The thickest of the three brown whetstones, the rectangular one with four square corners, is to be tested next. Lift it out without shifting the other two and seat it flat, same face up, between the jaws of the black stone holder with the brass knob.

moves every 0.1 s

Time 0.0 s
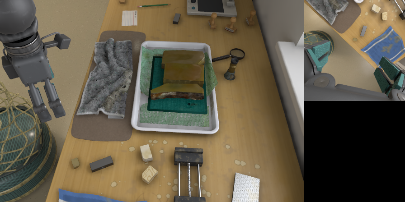C551 R444619349500600500540500409112e379519441

R500500500500500500487
R502500503
R507502507500501500500
R516505516500502500500
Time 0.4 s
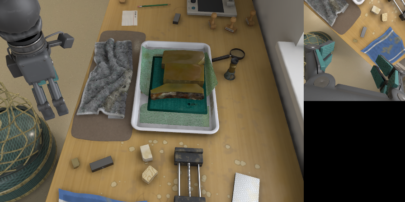C551 R445619350500600500540500408099e380520441

R526508524500503500500e512513516
R533511531500505500500e516518521
R536512534500505500500e516519521
R537513535500505499500e516519520
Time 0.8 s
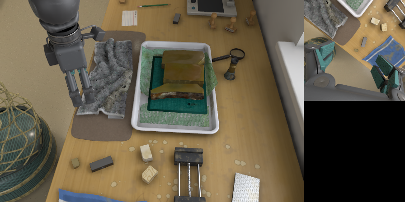C551 R461625364499600500533500406099e386527449

R537513535500505499500e516519519
R538514536500505500500e516520517
R538514535500505500500e514517512
R537515535500505499500e509508502
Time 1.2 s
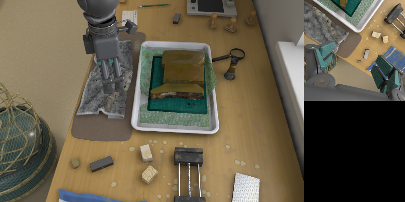C551 R475630378499600499527500404099e393536457

R537514534501505499500
R537514534501505499500e511507497
R538516535500505499500e512508497
R537516534500505499500e515514503
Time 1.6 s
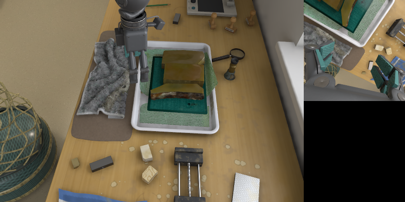C551 R493638394499600499518499402099e398539457

R536516534500505499500e518520508
R537519534500505499500e519524510
R536520534501505499500e520525509
R536520533501505499500e520526508
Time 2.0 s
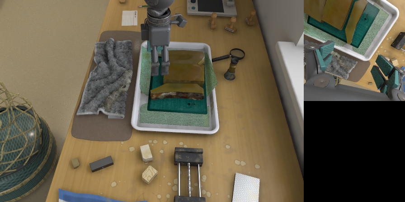C551 R509646409499600499510499401099e407550461

R536520532500505499500e520527506
R535523532500505499500e520529505
R535524532500505499500e520530504
R534526530500505499500e521531503
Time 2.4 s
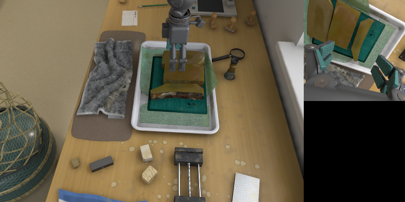C551 R525656423499600499503499400099e416563463

R532528529501505499500e521532502
R530532527501505499500
R527536525500505499500
R521535519500504499500
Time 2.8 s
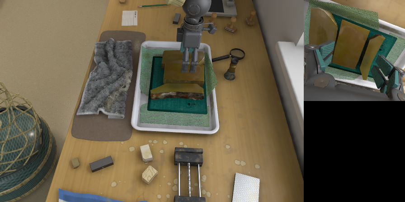C551 R537671435499600499495499400099e425577463

R514532512
R507524505
R503515502e503511502
R501508501
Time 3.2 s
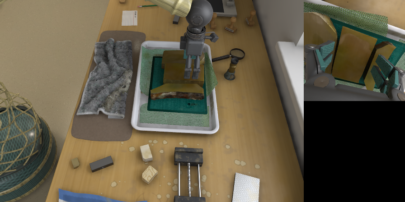C551 R540680437499600499494499400099e429585463

R500503500500501499500
hold
hold
hold
hold
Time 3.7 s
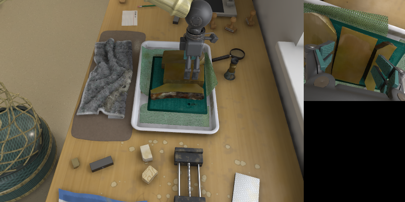C551 R540681437500600499493499400099e429586463

R500502501500499500500
R501505501
R501508500
R501509500
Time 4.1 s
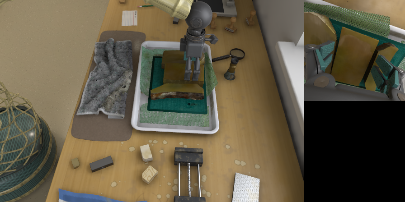C551 R540683437500600499494499400099e429587463

R500509500
R499508501
R499506501
R500504500
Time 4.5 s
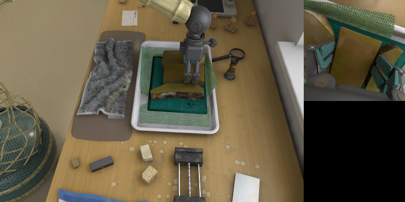C551 R540687437500600499494499400099e430589463

hold
hold
hold
hold
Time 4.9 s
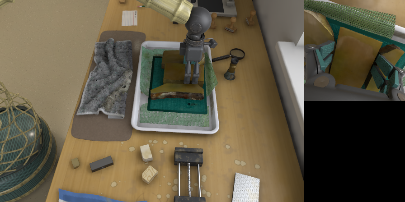C551 R541687437500600499494499400099e430589463

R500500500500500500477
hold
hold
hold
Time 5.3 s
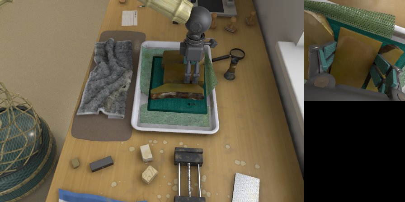C551 R541687437500600499494499400092e430589463

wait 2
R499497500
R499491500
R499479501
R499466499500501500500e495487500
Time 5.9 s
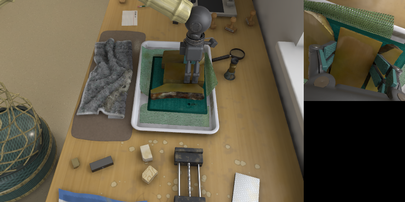C551 R541686437500600499494499400092e429587463

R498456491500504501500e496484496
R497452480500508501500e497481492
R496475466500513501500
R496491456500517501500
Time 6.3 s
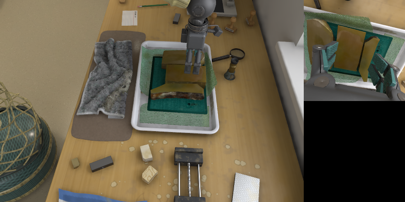C551 R540668429501600499482499402076e428579461

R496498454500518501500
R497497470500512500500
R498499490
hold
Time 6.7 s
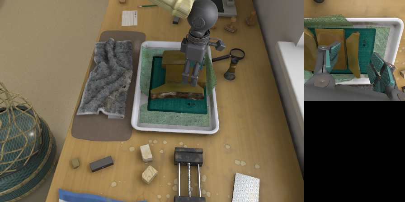C551 R539667416500600499465499406076e429578456

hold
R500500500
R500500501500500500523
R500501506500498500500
